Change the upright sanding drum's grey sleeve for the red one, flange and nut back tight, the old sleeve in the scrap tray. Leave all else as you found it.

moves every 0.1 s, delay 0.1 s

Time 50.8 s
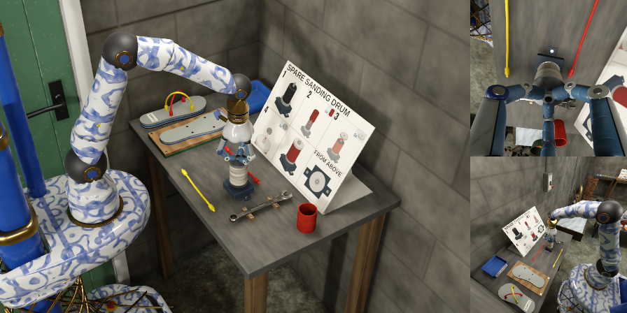C540 R501785587500600500598500521012t500485632i512507632m488507632e430685571

R499500500500486500500
R500499501500474500500
R500499501500462500500t500505497i493496495m508495494
R499499500500453500500i492495494m509494493
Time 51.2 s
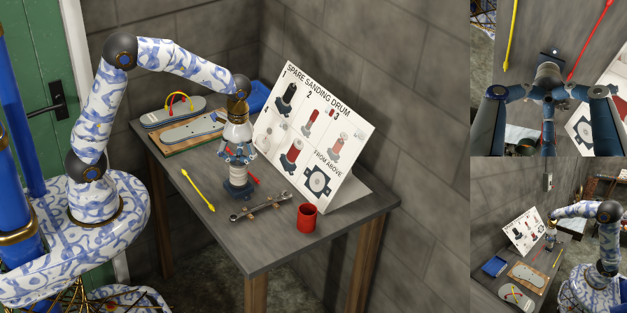C540 R501785587500600500591500541012t500486631i512507632m488507632e431685571

R499500500500448500500t500506497i491495494m510494493
R500499500500447500500
R500499500499446500500t500506496
R500499500499446500500
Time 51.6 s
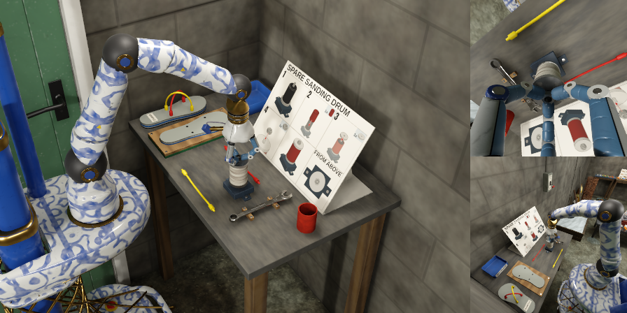C540 R501785587500600500541500591012t500485632i512507631m488507632e431685568

R500499500500448500500
R500499500500460500500
R500499500500475500500
R500499500500489500500
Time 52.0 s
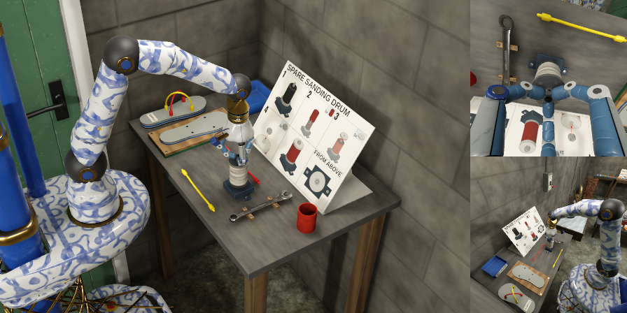C540 R501784587500600500472500596012t500486631i512507631m488507632e432684566

hold
Rt500504498i494497497m507496496
hold
hold
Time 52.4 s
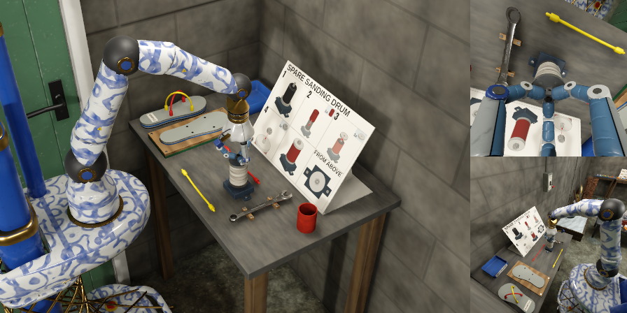C540 R501784587500600500462500593012t500486632i512507631m488507632e432684565

R500496500i494497496
R499492500
R498488502
R495486505500501500500
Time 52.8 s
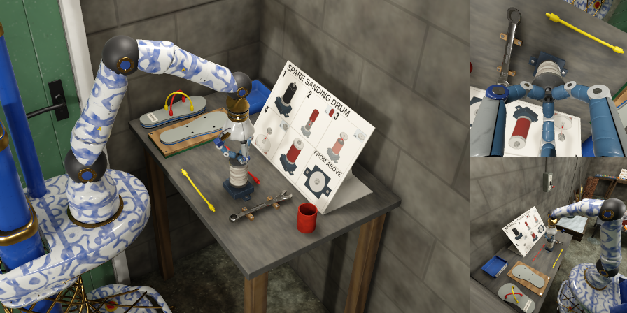C540 R501783587500600500463500593012t500485632i512507632m488507632e431684565

R484491519500502500500
R472498533500503500500
R465508542500504500500
R463517544500504500500t500505497i493495495m508495494
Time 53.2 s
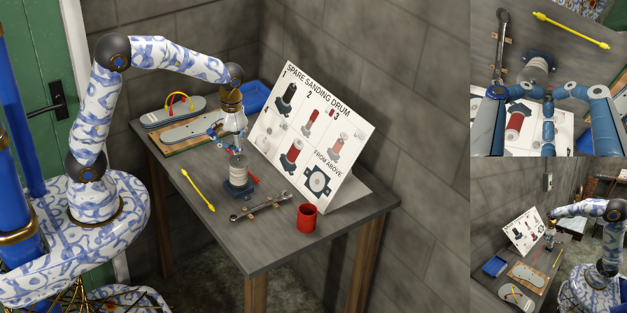C540 R494779595500600500465500594012t500485632i512507632m488507632e426682566

R468532538500505501500t500506496i492495494m509495493
R476545528500505501500t500507496i491494493m510494493
R488554515501504501500
R495555506501503500500
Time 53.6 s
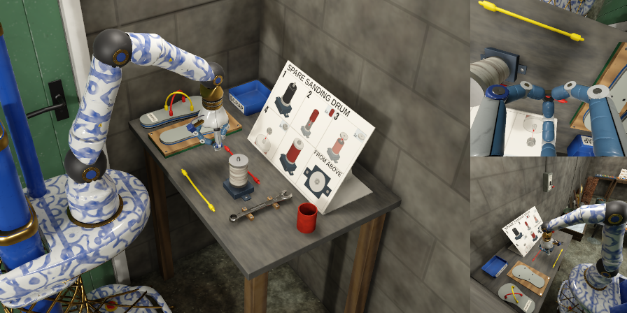C540 R481792610500600499472501596012t500485632i512507631m488506632e426683572

R499547500501503500500i491495494
R500534499
R501523499
R500516499t500505497i493496496m507496496
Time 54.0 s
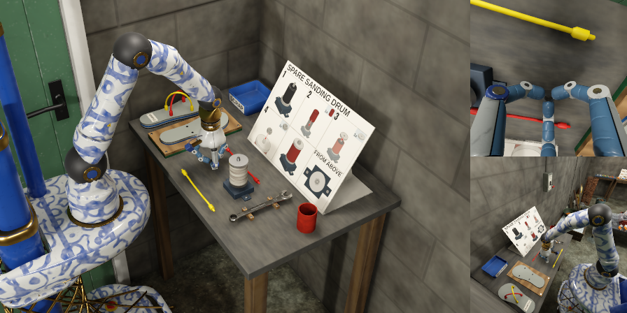C540 R480811612499600500475500597012t500485632i512507631m488506632e436689578

R500508499t500502499i498498499m503498499
R500502499500501499500t500499500i501500500m499500500
R500500500t500499500m499501500
Rt500498499i501501499m498501499
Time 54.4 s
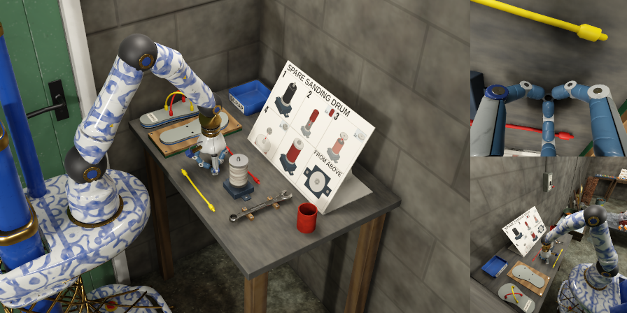C540 R480815612500600500476500597013t500484632i513507632m488507632e438691579

Rt500498500i502501500
Rt500494501i505503500m494503500
Rt500492501i507504500m494504500
Rt500492501i506504501m495503501
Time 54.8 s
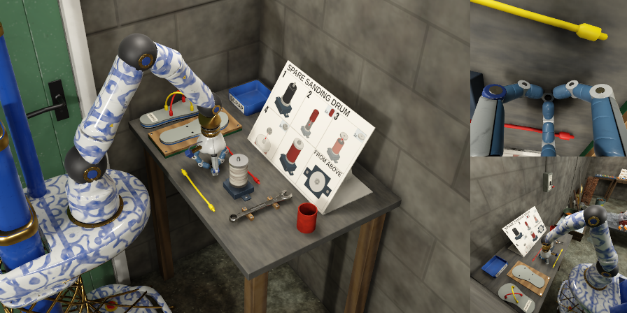C540 R480815612500600500476500597019t500482632i515508632m485508632e438691580

Rt500494501i503502501
R500498500i500501501
R500490500
R500482500t500501500
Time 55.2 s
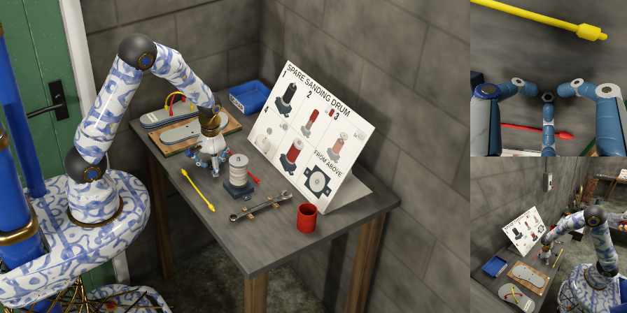C540 R480815612500600500476500597032t500474633i520511632m481511632e438690579

R500475500t500503500
R500473500t500504500
R500477499
R500484499
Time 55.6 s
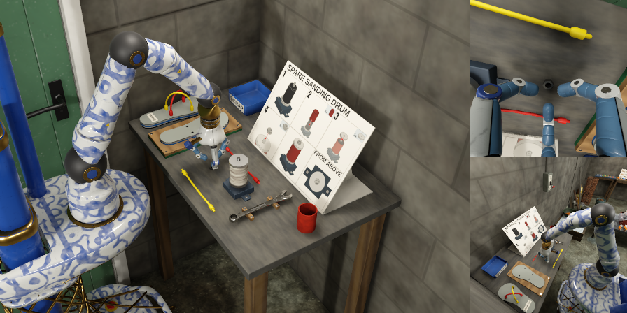C540 R480806612501600500476500597030t500476633i520512633m481511633e433687576

R500492500
hold
hold
hold
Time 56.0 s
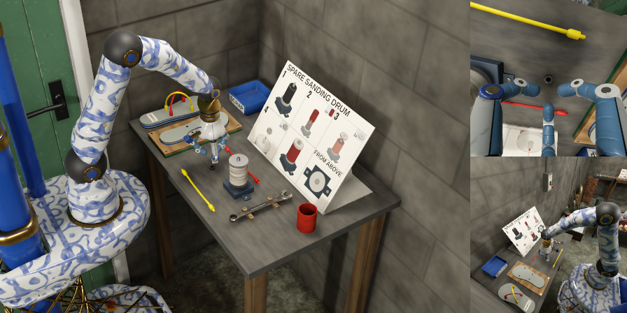C540 R480801612500600500476500597029t500477633i520512633m481511633e430685575

Rt500496503i503502503m496502503
Rt500483511i516509512m483510512
Rt500460516i535520516m465521516
Rt500450510i543524510m457525510
Ri536520502m465520502
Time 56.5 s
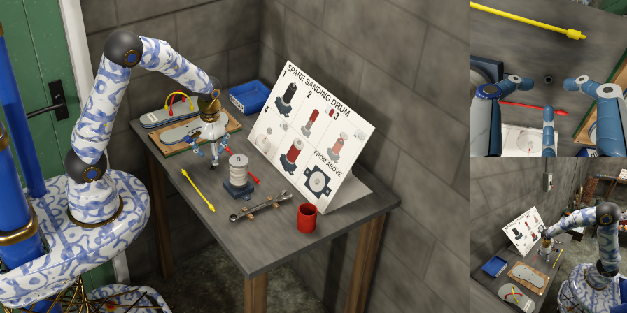C540 R480801612500600500476500597066t500459645i535521645m464520645e430686575

Rt500478497
Ri508505498m492505498
hold
Rt500501500i500500499m500500499
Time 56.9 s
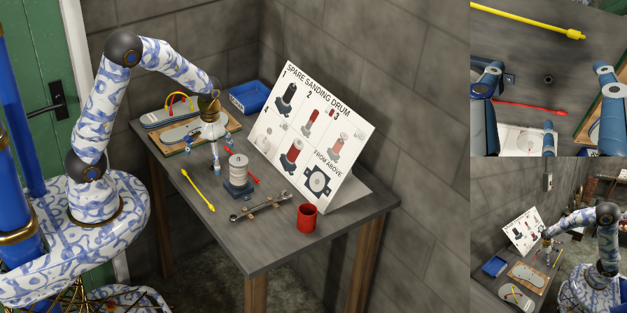C540 R480801612500600500476500597142t500419647i570540647m430540647e430686575

R500493500500504500500t500511500i494497500m506497500
R500484500500510500500t500513500i490494500m510494500
R502474498500519500500t500511500i490494500m510494500
R505467494500528501500t500507500i491495500m509494500
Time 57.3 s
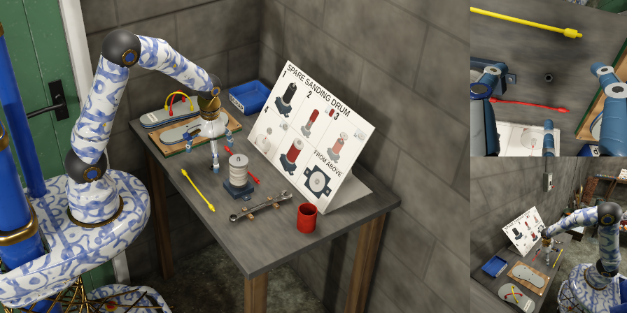C540 R480798612501600500483500598132t500428647i565537647m435538647e429685574

R511466487500534501500t500505500i491495500m510494500
R517469480500537500500t500504500i491495500m510494500
R522473474500538500500t500505500i491495500m510495500
R525475471500538500500t500507500i491495500m510495500
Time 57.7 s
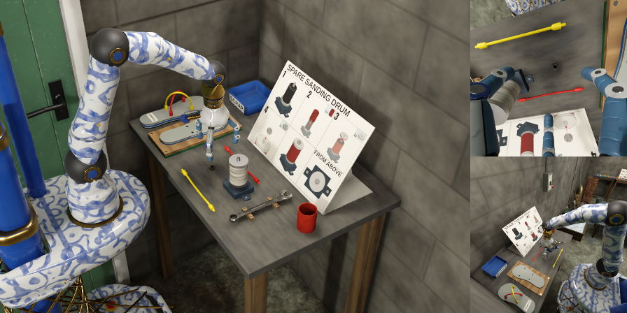C540 R484785607500600500529500596108t500436647i553531647m448530647e423682571

R526476469500539500500t500508500i490494500m510494500
R526478469500538500500t500508500i490494500m509494500
R524482472500536500500t500508500i496498500m504497500
R520489477500533500500t500508500i496498500m504498500
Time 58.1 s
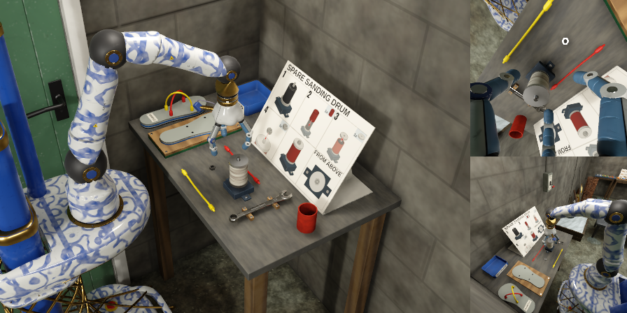C540 R495775594500600500576500565085t500445647i542524647m459523647e424682568

R513498484500526500500t500508500i497498500
R506507492500518500500t500504500
R501508498500510500500t500505500
R500505501t500503499i495497499m505497499
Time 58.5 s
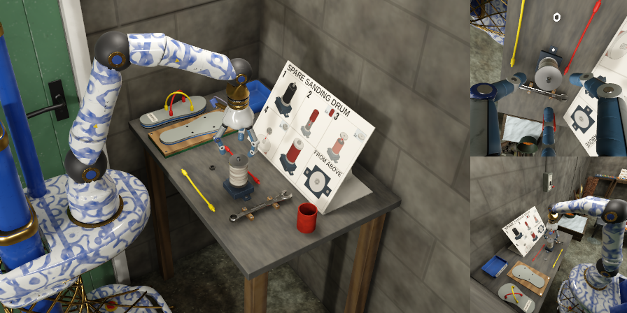C540 R501773587500600500595500532073t500454647i538522647m462522647e427683568

R500501500t500501500i499500500m500500499
Rt500501500m499500500
Ri502501500
R500505500
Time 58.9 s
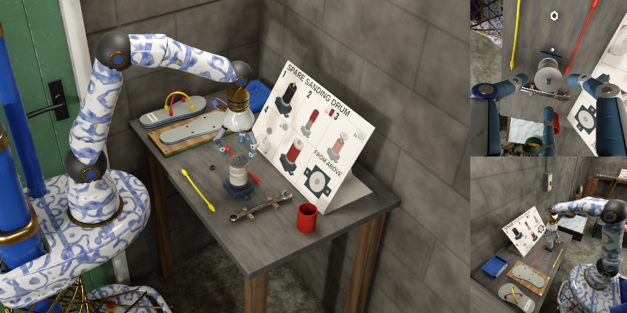C540 R501775587500600500596500529069t500456647i536521647m464521646e427683568

R500513500
R499518500
R499519500
R499516500
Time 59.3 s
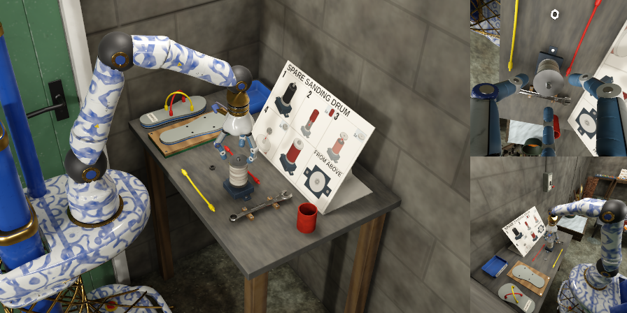C540 R501779587499600500596501529070t500457647i537521647m463521647e429684569

R500514500t500501500i499499500m501500500
R500508500t500505500i496498500m505498500
R500503500t500505500
Rt500506500i495498500m504497500
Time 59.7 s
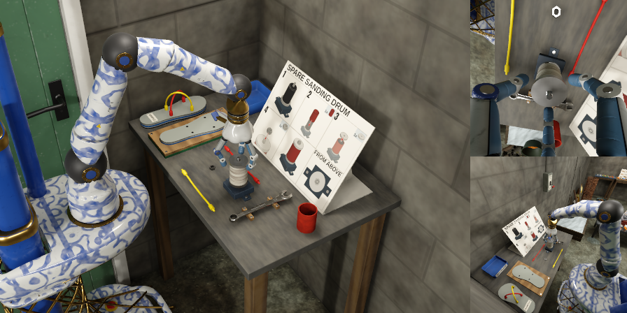C540 R501785587499600500596501529068t500458647i536521647m464521647e431685570

Rt500506500i495497500m504497500
Rt500506500m505497500
Rt500506500i496497500
Rt500501500i499499500m501500500
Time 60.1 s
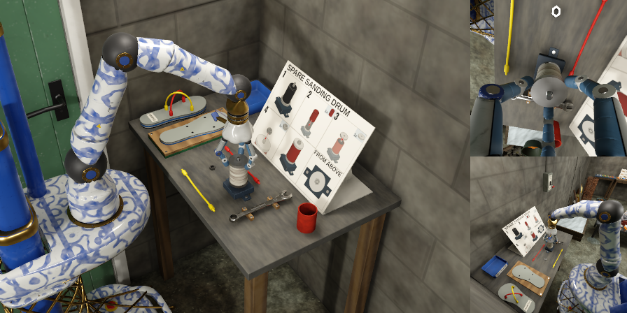C540 R500785587500600500596500529055t500466647i531518647m469518647e431685570

Rt500504498i495497498m505497498
Rt500507497i490495497m509494497
Rt500510497i488493496m512493496
hold
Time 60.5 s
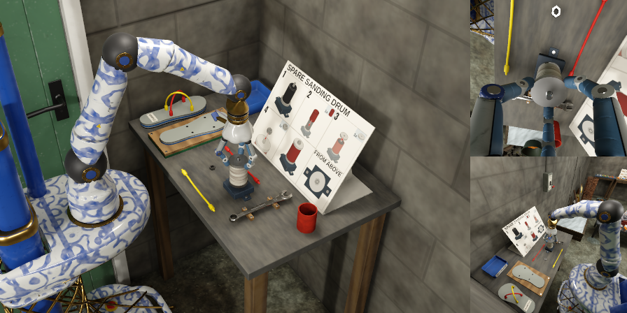C540 R500785587500600500596500529052t500467646i530517646m470517646e431685570

R500495500
R500488500
R500481500500501500500
R500478500
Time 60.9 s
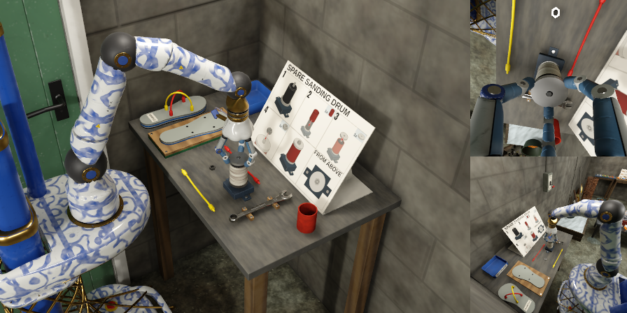C540 R501782587500600500596500529051t500468646i530517646m470517646e430684569

R495475506500502500500
R489472514500504500500
R478483526500506500500
R469500537500506500500
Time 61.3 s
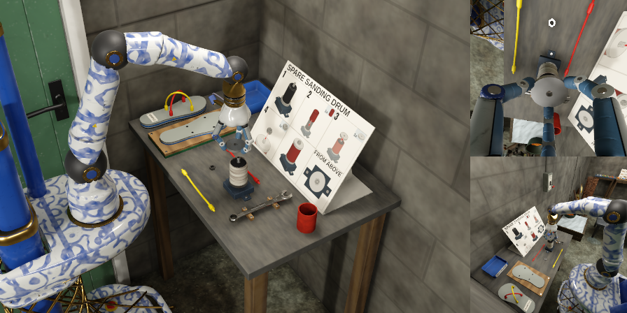C540 R497771591500600500597500524051t500468646i530517646m470517646e425682568

R465517541500505500500
R467528540500505501500
R474539532500506501500
R482548522500506500500
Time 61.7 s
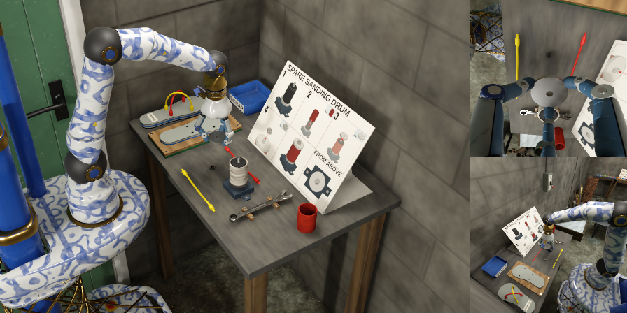C540 R484780607500600499599500516051t500468646i530517646m470517646e420681570

R490553511501505500500
R497553504501505500500
R500544500501504500500
R500532499
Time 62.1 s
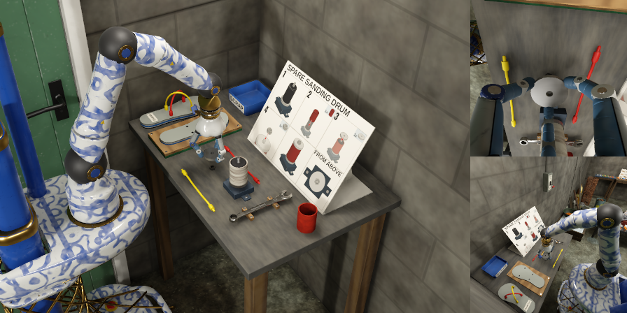C540 R480801612499600499600501508051t500468646i530517646m470517646e427685578

R500522499
R501516500t500507498i490495497m510494497
R501509500t500503499i495498499m505497499e502503507
R500503499500501500500t500499500i501500500m499500500e499501504
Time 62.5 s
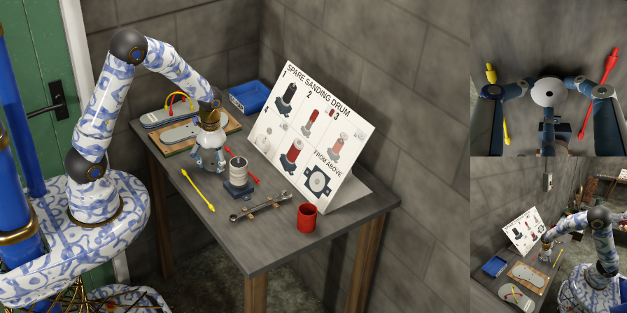C540 R480810612500600500600500508051t500468646i530518646m470517646e432689582

Ri501500500m499501500
Rt500498500i502501500m499501500
Rt500498500i502501500m498501500
Rt500496500i503502500m497502500
Rt500492500i505503500m494503500
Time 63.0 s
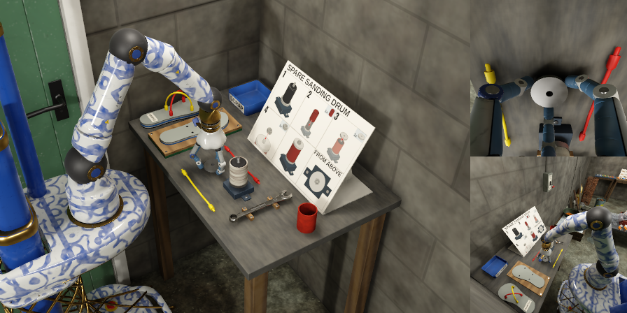C540 R480811612500600500600500507057t500465646i532519647m468519647e432689583

hold
Rm497502500
R500499500t500499500
R500492500500502499500t500497500i503502500m497502500
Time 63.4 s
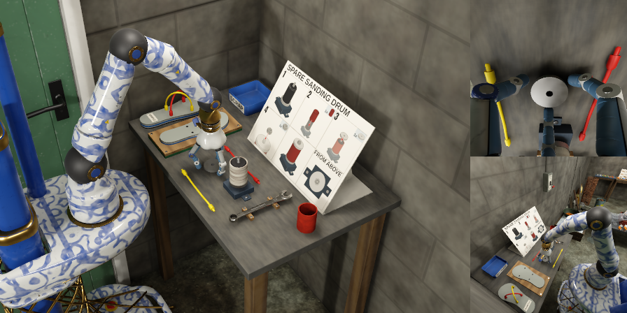C540 R480811612500600500600500507069t500458646i536521647m463521647e432689583

R500481500501504497500t500499500i501501500m499501500
R500470489503510494500t500494500i506503500m495503500
R502464475505517490500t500493500i506503500m494503500
R506462464507523487500t500494500
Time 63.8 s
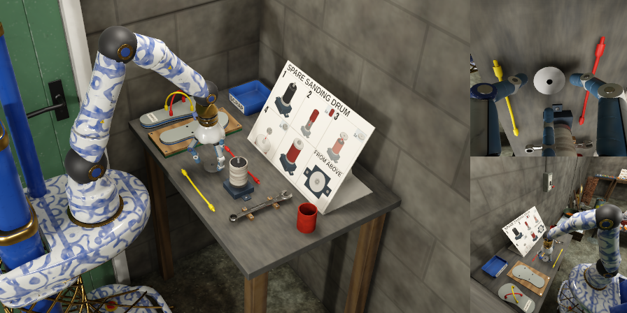C540 R480802609506600502600494496076t500454646i540523647m460523647e426685579

R510462459508525486500
R519462462510525486500
R528461469511525486500
R535465477512524487500
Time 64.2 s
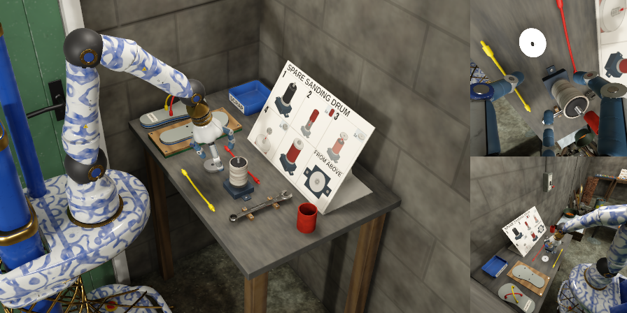C540 R487786593529595510589477460085t500450646i543525646m456525647e410678563

R536471484512522488500
R527486490511517491500
R514502495508512493500
R505508498504507495500
